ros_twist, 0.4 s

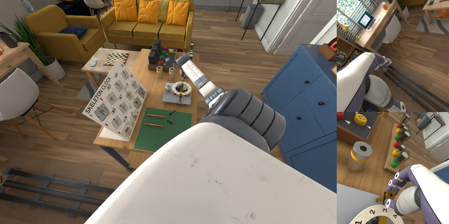R 474 -710 106, 1 1 -100, 28 -96 -1, 12, tips 15 32 125, 24 59 125, 6 59 125, -10 43 56, -22 42 51. L 539 151 493, 0 0 -100, -100 0 0, 96, tips 15 12 123, 21 -106 124, 4 -106 125, -13 -107 122, -28 -104 102. Base. Head -52 55. Camera 94 -56 737, 36 -45 -82, -78 -62 0

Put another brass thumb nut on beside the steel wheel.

right_twist: {linear: {x: -0.001, y: -0.001, z: 0.001}, angular: {x: -0.01, y: 0.00, z: -1.78}}
right_gripper: {position: 0.000}
right_thumb: {thumb_x: 0.000, thumb_y: 0.000, thumb_z: 0.000}
right_index: {index_x: -0.001, index_y: 0.002, index_z: 0.003}
right_middle: {middle_x: 0.000, middle_y: 0.000, middle_z: 0.000}
right_ring: {ring_x: 0.000, ring_y: 0.000, ring_z: 0.000}
right_little: {little_x: 0.000, little_y: 0.000, little_z: 0.000}
left_twist: {linear: {x: 0.000, y: 0.000, z: 0.000}, angular: {x: 0.00, y: 0.00, z: 0.00}}
left_gripper: {position: 0.096}
left_thumb: {thumb_x: 0.000, thumb_y: 0.000, thumb_z: 0.000}
left_index: {index_x: 0.000, index_y: 0.000, index_z: 0.000}
left_middle: {middle_x: 0.000, middle_y: 0.000, middle_z: 0.000}
left_ring: {ring_x: 0.000, ring_y: 0.000, ring_z: 0.000}
left_little: {little_x: 0.000, little_y: 0.000, little_z: 0.000}
cmd_vel: {linear: {x: 0.000, y: 0.000}, angular: {z: 0.000}}
head: {pan: 0.00, tilt: 0.00}
